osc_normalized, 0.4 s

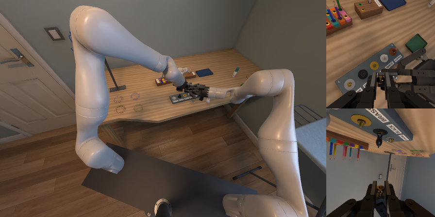R 642 21 126, 10 97 -22, -99 7 -13, 13. L 633 50 157, 56 -25 -79, -8 -97 24, 13. Camera 14 21 717, 57 17 -81, 29 -96 0

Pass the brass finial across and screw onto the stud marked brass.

[0.000, 0.000, 0.000, 0.000, 0.000, 0.000, 0.30, 0.000, 0.000, 0.000, 0.000, 0.000, 0.000, 1.00]
